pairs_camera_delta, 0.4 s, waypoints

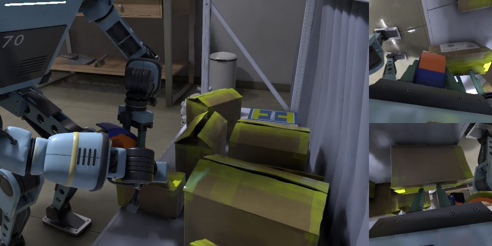R -92 150 859, 4 28 96, -100 -2 5, 30. L -159 73 942, -12 96 27, 73 27 -63, 58. Base. Camera 899, 0 -92 -40

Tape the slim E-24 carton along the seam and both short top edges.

R: position x=-1 y=+4 z=+0 rotation rx=-0.5 ry=+0.1 rz=+0.0 | L: position x=+7 y=+2 z=+2 rotation rx=+0.6 ry=-17.8 rz=-7.9 grip=-9 | base forward=+0 left=+0 turn_left=+0.0
